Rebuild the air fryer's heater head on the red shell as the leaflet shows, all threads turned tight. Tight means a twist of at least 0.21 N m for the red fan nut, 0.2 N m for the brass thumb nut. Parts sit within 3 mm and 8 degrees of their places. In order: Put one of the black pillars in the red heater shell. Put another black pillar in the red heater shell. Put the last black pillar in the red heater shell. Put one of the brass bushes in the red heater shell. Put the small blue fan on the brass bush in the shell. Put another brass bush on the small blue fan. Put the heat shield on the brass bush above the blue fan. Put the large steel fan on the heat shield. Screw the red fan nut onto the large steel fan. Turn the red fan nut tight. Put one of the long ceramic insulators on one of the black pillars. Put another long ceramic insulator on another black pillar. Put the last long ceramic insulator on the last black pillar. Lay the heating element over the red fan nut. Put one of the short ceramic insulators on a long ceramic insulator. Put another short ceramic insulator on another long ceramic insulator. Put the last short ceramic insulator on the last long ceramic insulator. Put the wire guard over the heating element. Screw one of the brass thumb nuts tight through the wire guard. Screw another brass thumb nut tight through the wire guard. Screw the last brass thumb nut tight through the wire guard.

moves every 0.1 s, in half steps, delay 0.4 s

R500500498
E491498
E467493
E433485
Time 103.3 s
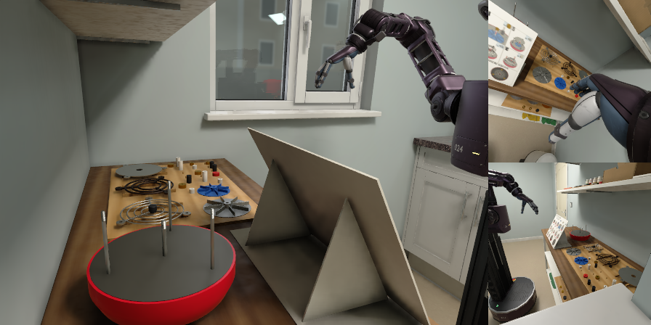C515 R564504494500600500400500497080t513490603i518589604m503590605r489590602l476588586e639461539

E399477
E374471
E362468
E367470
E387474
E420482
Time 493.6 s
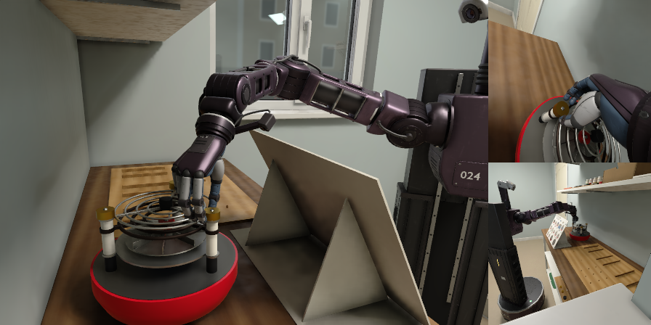C515 R488551363505600498453500412028t509517605i520558606m505558605r492534555l482533550e524499445

R469500491m500496499
R517500466m500499500
R554498462
R559498485e509476505
R537498512
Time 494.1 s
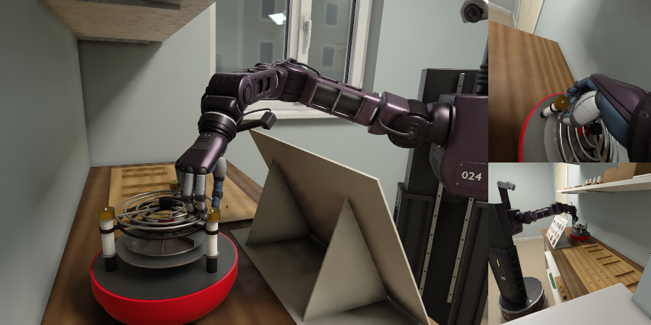C515 R483552367505600497453500412024t513521604i520558606m505558605r492534555l482533550e523502447

R487500534
R450500539
R445502518
R467502493
R507498481
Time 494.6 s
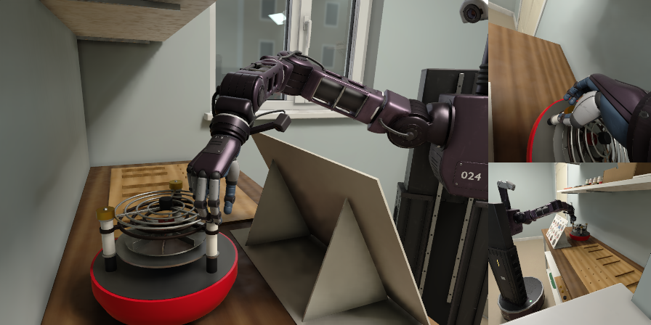C515 R491551364504600497453500412025t513520605i520558606m505559606r492534555l482533550e524499448

R533498485
R533498497
hold
hold
hold
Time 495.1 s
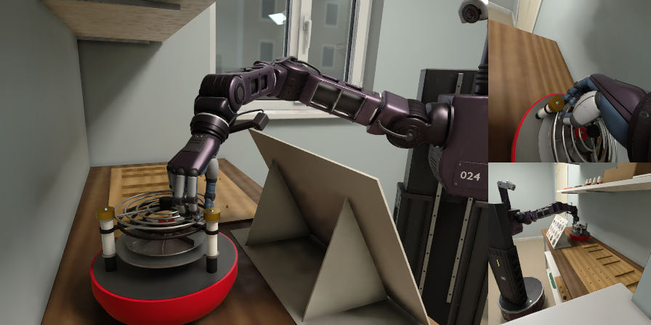C515 R484552365505600498453500412024t512520605i520558606m505558605r492534555l482533550e524500446

hold
R492498513
R481498521
R476498509
R488500488
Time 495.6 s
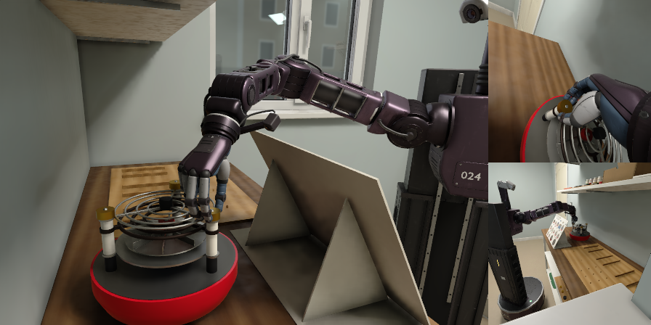C515 R487552365505600498453500412024t513521605i520558606m505558605r492534555l482533550e524500447

R521498467
R552498463
R555498486
R535498509
R487500530
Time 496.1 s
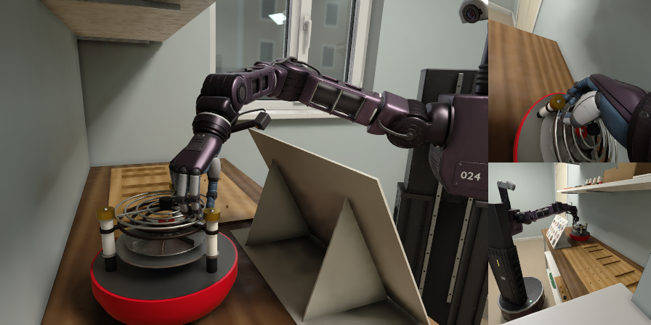C515 R483551365505600497453500412024t513521605i520558606m505558605r492534555l482533550e523500445

R452500535
R449502516m500498499
R473502492m500498499
R519498469
R552496463
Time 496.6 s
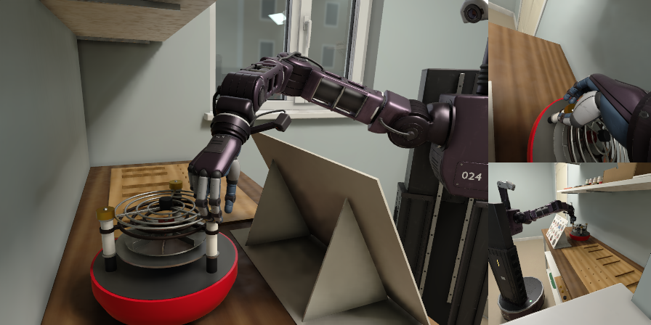C515 R488551365504600497453500412026t513521605i520558606m505561606r492534555l482533550e524501448

R557498484e508476503
R535498507
R489500531
R452500537
R449502516
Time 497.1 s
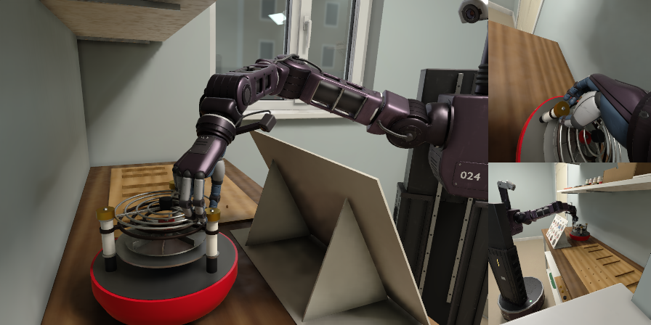C515 R488552363505600498453500412029t509516605i520558606m505558605r492534555l482533550e524498445

R471502492
R519498469
R552496463
R557496484
R533498509
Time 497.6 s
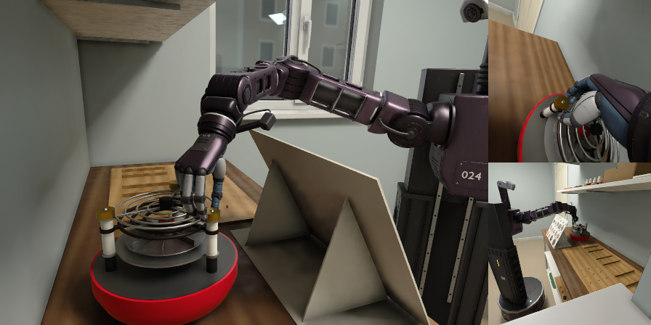C515 R483552367505600497453500412025t513521605i520558606m505558605r492534555l482533550e523501446

R487500530
R452500537t500501500
R451500517
R475500490
R519498469
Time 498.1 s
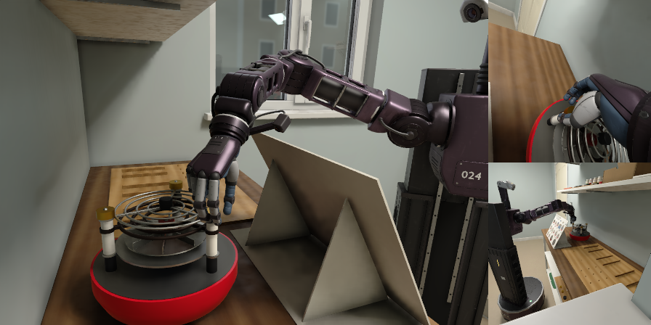C515 R491552364504600498453500412025t513520605i520558606m505558605r492534555l482533550e524498448

R552498463
R555498484e510476503
R536498505t505506499
R499500518t502503500
R474502514
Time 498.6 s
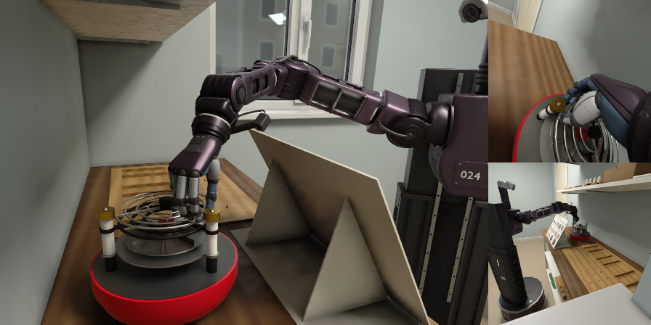C515 R485552364505600498453500412027t509518605i520558606m505558605r492534555l482533550e524499444

R473500506t499500500
hold
hold
hold
hold
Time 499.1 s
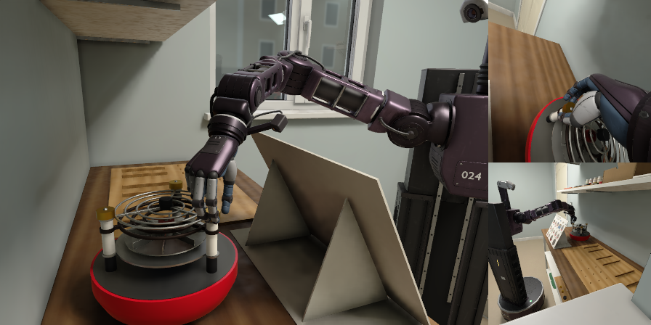C515 R487552365505600497453500412024t513521605i520558606m505559605r492534555l482533550e524499446

R502500500i500494500m500495500
hold
Rm500495500
Rt502515497i499494498m500496498l500500499
Rt503528490i498488495m500490495r500500498l500500498
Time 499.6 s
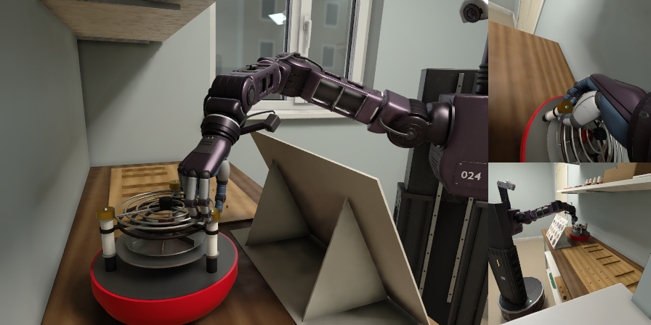C515 R487552365505600498453500412024t512520605i520556606m505557605r492534555l482533550e524499446

Rt505538482i497482492m499485492
Rt505536483r500500497l501500498
Ri498481492m499484492l501500498
Rt507537481i498479491m500483491r500500498
Rt506535483i498480492m500484492r500500498l500500498
R502498500500508500500t506532485i499482493m500486493r500500498
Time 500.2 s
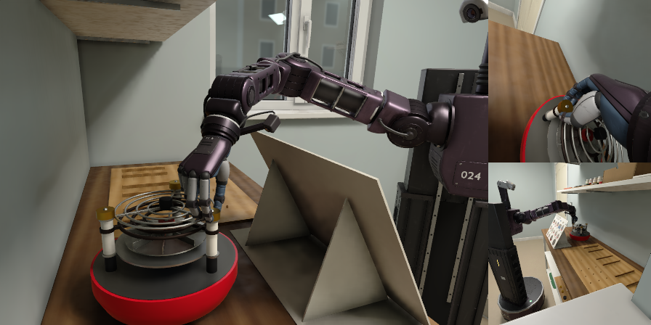C515 R487552365505600498453500412017t511523604i519554605m504553605r492534552l483533547e524499446

R502498500500518500500t505530487i501483494m501488494r500500498l500500498
R502498500500528500500t504528489i499484494m501489495r500500498
R502498498500532500500t504525491i499486495m500490496r500501498l500501498
R502498498500534500500t504524492m499490496
R502498498500532500500t504520494i499489497m500492497
R502498500500532500500t505516496i499492498m500494498r499501499l500501499
